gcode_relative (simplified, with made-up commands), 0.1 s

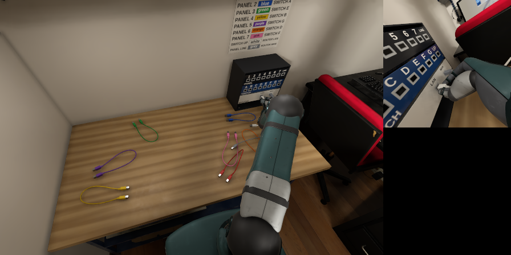R 697 -460 888, 96 -1 -26, -1 -100 1, 2, tips 15 33 124, 16 56 125, 6 46 68. Base. Head -15 49. Camera 15 153 1562, 64 -17 -75, -26 -97 0

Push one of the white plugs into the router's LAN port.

G91 G1 X1.8 Y0.1 Z0.0 A0.0 B0.0 C0.0 S0.0
M100 (middle) 0.0 0.3 -1.3
M100 (base) -0.3 0.0 -0.1
